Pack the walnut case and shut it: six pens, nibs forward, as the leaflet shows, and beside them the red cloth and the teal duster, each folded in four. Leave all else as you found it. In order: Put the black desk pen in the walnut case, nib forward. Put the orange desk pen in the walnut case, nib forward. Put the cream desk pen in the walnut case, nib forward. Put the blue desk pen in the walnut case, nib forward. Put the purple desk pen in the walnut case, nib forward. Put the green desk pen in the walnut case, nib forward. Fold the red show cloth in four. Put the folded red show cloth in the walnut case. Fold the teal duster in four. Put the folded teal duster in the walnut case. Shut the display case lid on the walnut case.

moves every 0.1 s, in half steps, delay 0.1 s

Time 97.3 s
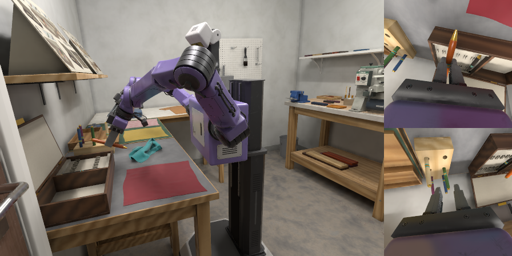C515 R390553511435564459551496414034e467528605 L411568441453588498523510403012e500501388

R472510555497512527500 L456530410490486447500
R482506533499508517500 L436538415495490453500
L418546423500494459500
L422544439504496469500
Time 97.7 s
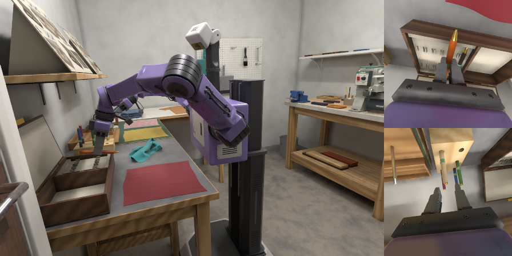C515 R388554517428558461547500412034e470535609 L404573430474596493529501404012e490506392

L435536456502498479500
L460522474
hold
hold
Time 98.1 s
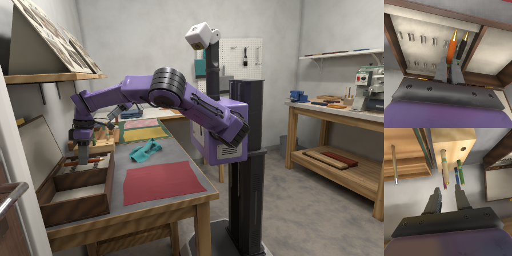C515 R387554517428557462547500412034e470535609 L396577424483598494530500405012e482512395

hold
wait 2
R496506498 L499512501501500499500
R492512494 L499522501e493512493
R482526489 L500532500e492516491
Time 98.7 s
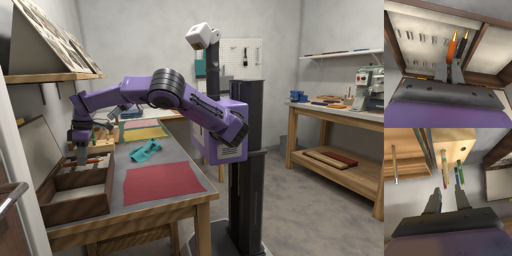C515 R387554517428557462547500412034e470535609 L396579424484599495530500405012e481513395

R474538486 L499534499
R468546483 L500530500
R467548482 L500522500
R470540485
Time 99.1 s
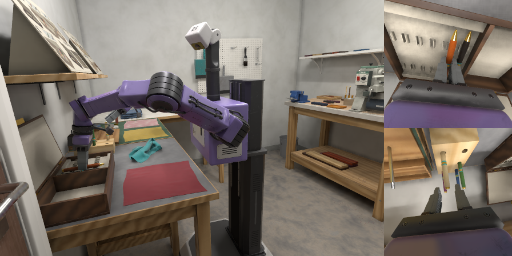C515 R383560515428557462547500412034e467533607 L395583424484599495530500405012e480515394

R478532488
hold
R493510495
hold
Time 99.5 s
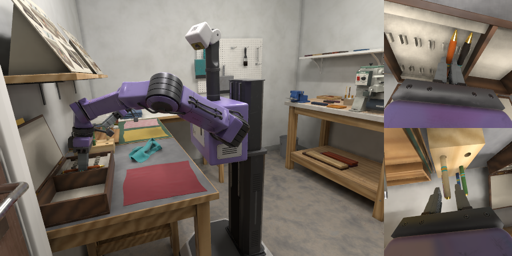C515 R380564513428557462547500412034e464532605 L395584424484599495530500405012e480515394

R499502499500500500472 L500502500500500500510
R500500500 L500502500500500500505
hold
hold
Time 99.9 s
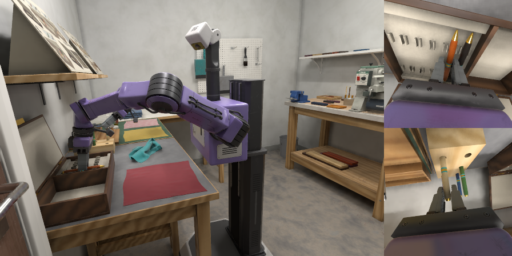C515 R380565513428557462547500412012e464532605 L395584424484599495530500405017e480515394

R500496500 L501498499
R500484500 L500484500
R500466500 L501466501
R501440499 L511440512500500506500
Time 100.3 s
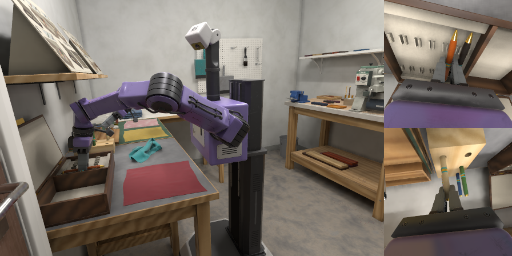C515 R380563513428558462547500412012e464532605 L395583424484599495530500405017e480514394

R506422497 L523422528497500511500
R532426490502498493500 L547422554496500520500e551444499
R560442477502494485500 L563430578494500529500e564436499
R576470449504488472500e497464481 L574446592498504537500e574438492
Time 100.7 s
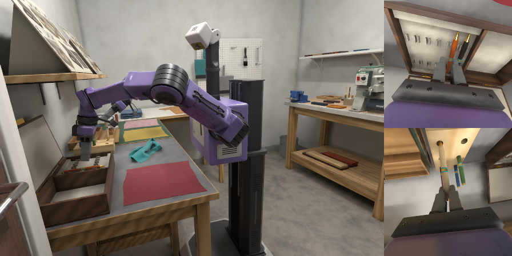C515 R384552511430560461548499412012e466528604 L401571432474596493530501405017e487507394

R577492424504482463500 L575456597502508544506e578442488
R568504402505480455500 L570466591508512547500e577454484
R563510391505478452500 L562472582512514549503e573462482
R562510387506478451500 L553476576514514547500e567470482
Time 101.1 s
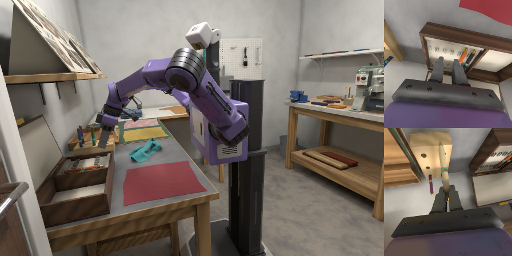C515 R394552498449575457555490417012e462520597 L411565445451587497524510403026e498499393

R563512388506476451500 L549476571515516549503
R563510388506476451500 L548478570516516547500
R564510390504476451500 L548478570516518547503e547488484
R563508391504478451500 L549480569516518547500e532500479
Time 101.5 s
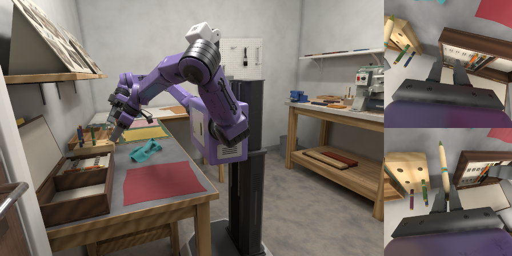C515 R402554484471585456560480422012e455512583 L417562454434575506514521403032e507495391

R560506396503478453500 L549478569516518547500e515512472
R549504414503482462500 L548478567516518547500e507512478
R537504436503486470500 L545476564516518545504e499512484
R524502461 L537480555514514536500e492512488
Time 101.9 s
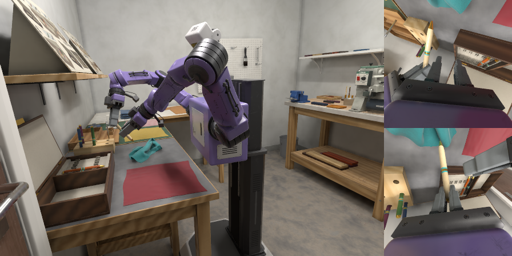C515 R411555469496590457562468428012e449510570 L425559465418553519498530405036e509497388

L529484541512510527500e486514488
R506500492 L519490526508506517500e486514491
L509494513504504510500
hold
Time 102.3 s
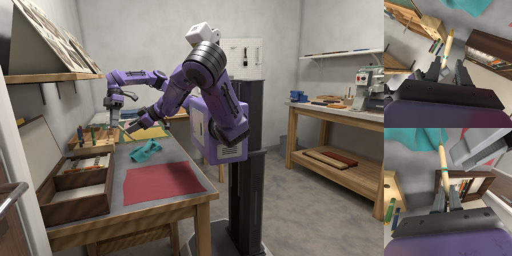C515 R412555468499590457562466429012e448510568 L428557469414544524492534406036e507498387

hold
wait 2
L496502501
L490506504
L479510506499502501500
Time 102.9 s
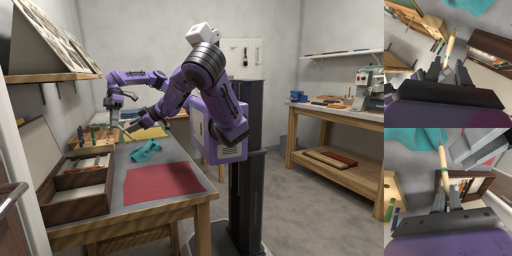C515 R412555468499590457562467429012e448510568 L428557470414544524491534406036e507499387

L468516510497502503500
L463518513496502504500
L460520512496502504500
L465518513
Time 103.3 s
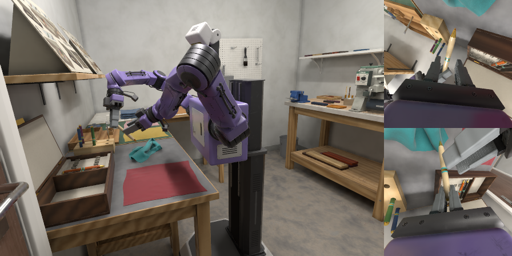C515 R412555468499590457562467429012e448510568 L423560471413543524490532406036e502500389

L473514509497502503500
hold
hold
hold
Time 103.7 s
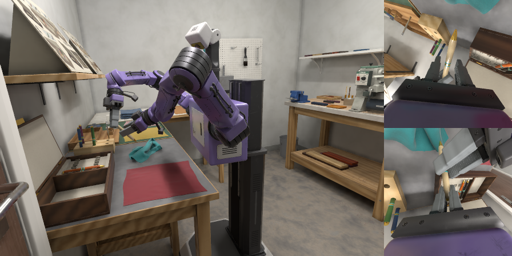C515 R412555468499590457562467429012e448510568 L419561472413543524489531405036e498501390

L500500500500500500470
hold
hold
hold
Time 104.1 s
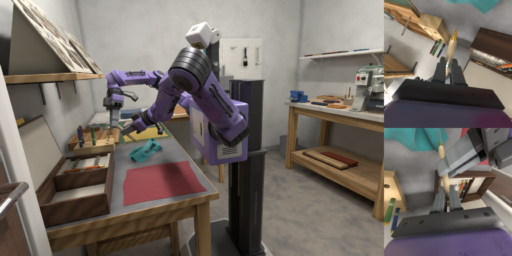C515 R412555468499590456562466429012e448510568 L419562472413543524488531406012e498501390

R500500500500500500518
hold
hold
hold
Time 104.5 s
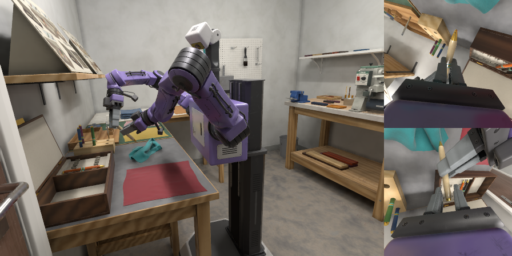C515 R412555468499590456562466429030e448510568 L419562472413543524489531405012e498501390

R500496503
R499478517
R493458534 L500500500
R471448551500504511500 L497502494499498496500
R446450563498510521500e521500543 L494504484496496490500
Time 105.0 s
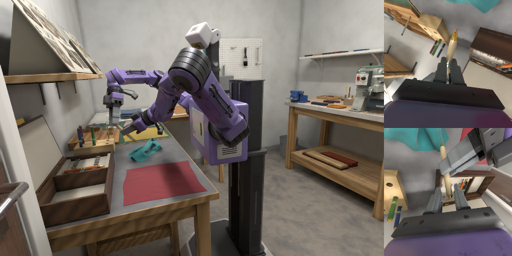C515 R411551471498590456562467429030e449509570 L419562472413543524489531405012e498501390

R421472562496516534500e518506546 L489510467493492477500
R407494555495518539500e514514544 L481512450492488467500
R397510548495520545500e510516540 L476516438489486458500
R395518545494520546500 L475516431488484454500
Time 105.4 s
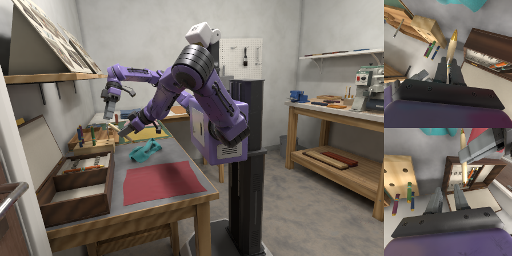C515 R397548480475586455560477424030e452510577 L417564465420558517499527404012e501499391

R393520541495522548500 L475516428487482450500
R393520544495522548500 L476516427487482450500
R395520542495522548500 L478516428487482447500e479512500
R395518542495522548500 L479518427487482447500e467520500
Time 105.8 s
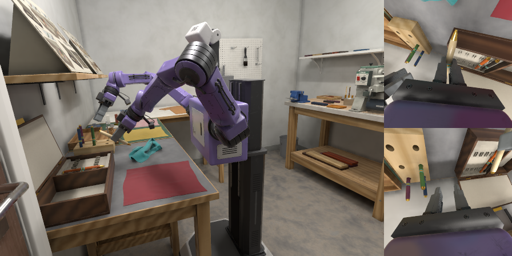C515 R383551486454577457556488418030e452512581 L413566455434575507512520403012e502498392

R399518541494520546500 L476520427487484447500
R403516540492520545504e495518513 L473522427487484447500
R421514535494516538500 L465524423490486447500
R439510526496512528500 L452528422491486449500
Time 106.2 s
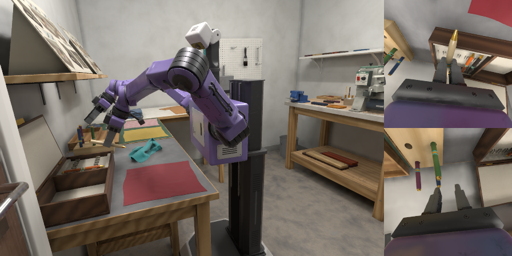C515 R368553492434563460549497413034e452515583 L409569444456590497524509403012e495501392

R464506514498508518500 L433538423494490452500
R481502506 L418546429499492457500e411564530
L422544444503496468500
L435536459505498479500
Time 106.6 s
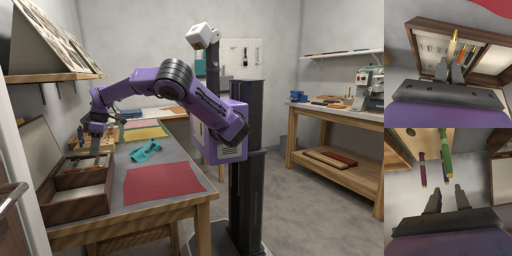C515 R364554494428558462547500411034e452515583 L399575433479598494530500405012e483509397

L459522476
hold
hold
L499500499
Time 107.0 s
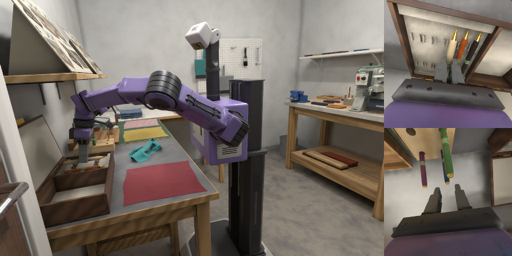C515 R364554494427557462546500411034e452515583 L394578430483598495530501405012e479514398

R500500500
hold
L500502500
R496506498 L500510500
R490512495 L500522500499500499500
R481526491 L500530500
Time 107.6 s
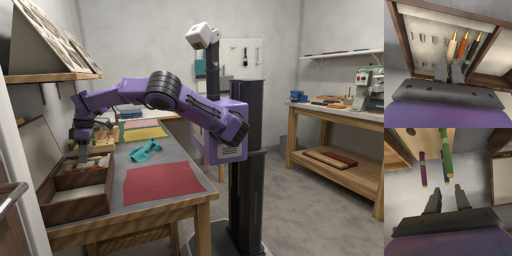C515 R363554494427557462546500411034e451515583 L394578430483598495530501405012e479514398

R472536485 L500534500
R467546482 L500530500
R465548480 L500522500
R471542483 L500514500
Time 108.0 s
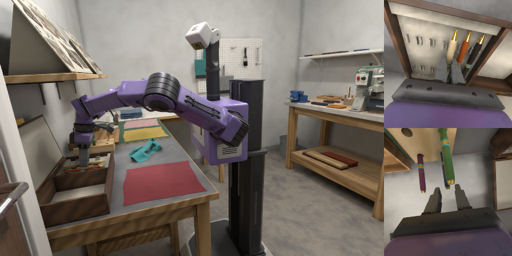C515 R359559491427557462546500411034e448517579 L394583430484599495530500405012e478515398

R478532488 L500506500
R488520492
hold
hold
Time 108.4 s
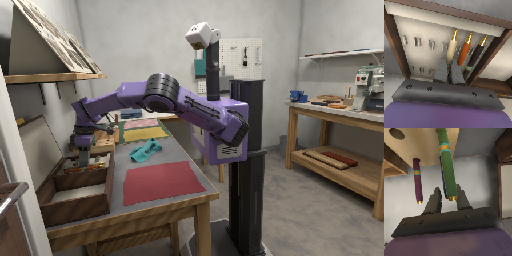C515 R356564489427557462546500411034e446518576 L394584430484599495530500405012e477515398

R499502499500500500472 L500502500499500501510
L500502500499500501505
hold
R500500500
